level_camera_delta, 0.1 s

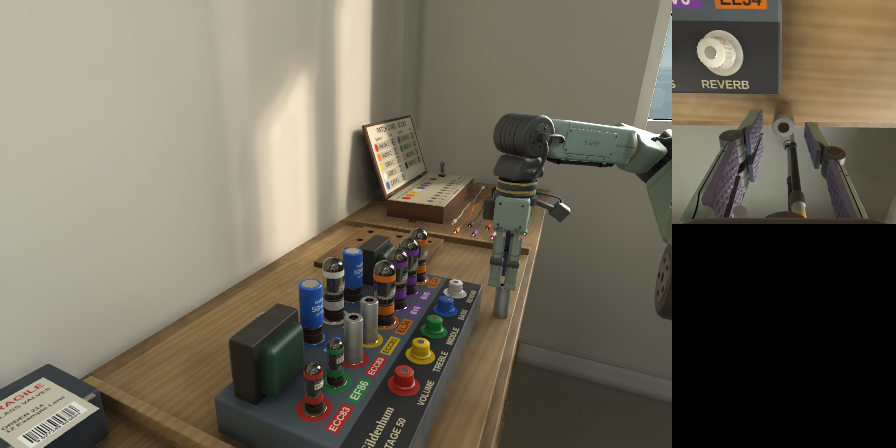R 303 331 692, 0 100 0, 47 0 88, 42. Base. Camera 432, 0 32 95, 100 1 0

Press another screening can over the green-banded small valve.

R501520500500500500500 B500500500
